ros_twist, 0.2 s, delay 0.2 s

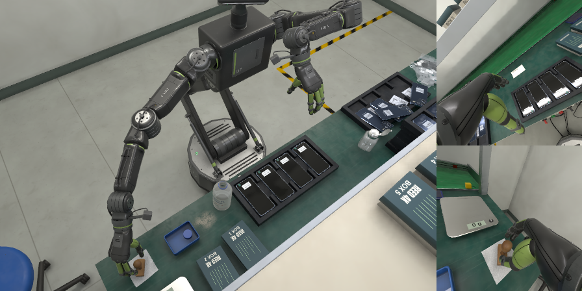R 501 -772 68, 35 11 -93, 60 -79 13, 43, tips 15 17 124, 24 75 125, 6 76 125, -10 41 65, -22 40 59. L 426 -25 331, 0 0 -100, -100 0 0, 96, tips 15 12 123, 21 -106 124, 4 -106 125, -13 -107 122, -28 -104 102. Camera 856 -711 1129, -46 34 -82, 58 81 2

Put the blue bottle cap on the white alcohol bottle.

right_twist: {linear: {x: -0.016, y: -0.006, z: 0.073}, angular: {x: 0.00, y: 0.00, z: 0.00}}
right_gripper: {position: 0.043}
right_thumb: {thumb_x: 0.000, thumb_y: 0.000, thumb_z: 0.000}
right_index: {index_x: 0.000, index_y: 0.000, index_z: 0.000}
right_middle: {middle_x: 0.000, middle_y: 0.000, middle_z: 0.000}
right_ring: {ring_x: 0.000, ring_y: 0.000, ring_z: 0.000}
right_little: {little_x: 0.000, little_y: 0.000, little_z: 0.000}
left_twist: {linear: {x: 0.000, y: 0.000, z: 0.000}, angular: {x: 0.00, y: 0.00, z: 0.00}}
left_gripper: {position: 0.096}
left_thumb: {thumb_x: 0.000, thumb_y: 0.000, thumb_z: 0.000}
left_index: {index_x: 0.000, index_y: 0.000, index_z: 0.000}
left_middle: {middle_x: 0.000, middle_y: 0.000, middle_z: 0.000}
left_ring: {ring_x: 0.000, ring_y: 0.000, ring_z: 0.000}
left_little: {little_x: 0.000, little_y: 0.000, little_z: 0.000}
